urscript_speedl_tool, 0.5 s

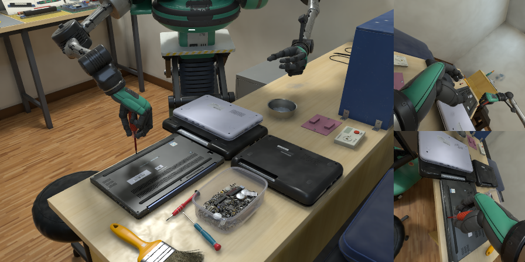R -180 495 828, -16 98 -9, 98 17 11, 9, tips 16 33 124, 24 58 125, 6 56 125, -10 43 56, -22 42 51. L 239 377 1042, -89 2 -46, -46 3 89, 42, tips 15 -18 124, 23 -75 126, 6 -75 125, -10 -40 66, -21 -39 60. Base. Camera 584, -1 51 86, 100 2 0

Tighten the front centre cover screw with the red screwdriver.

speedl(in_tool([0.000, 0.000, 0.001, 0.03, 0.08, 0.44]), a=5) # right
rq_move(253) # right
set_thumb([0.000, 0.000, 0.000]) # right
set_index([0.000, 0.000, 0.000]) # right
set_middle([0.000, 0.000, 0.000]) # right
set_ring([0.000, 0.000, 0.000]) # right
set_little([0.000, 0.000, 0.000]) # right
speedl(in_tool([0.000, 0.000, 0.000, 0.00, 0.00, 0.00]), a=5) # left
rq_move(143) # left
set_thumb([0.000, 0.000, 0.000]) # left
set_index([0.000, 0.000, 0.000]) # left
set_middle([0.000, 0.000, 0.000]) # left
set_ring([0.000, 0.000, 0.000]) # left
set_little([0.000, 0.000, 0.000]) # left
set_base([0.000, 0.000, 0.000])
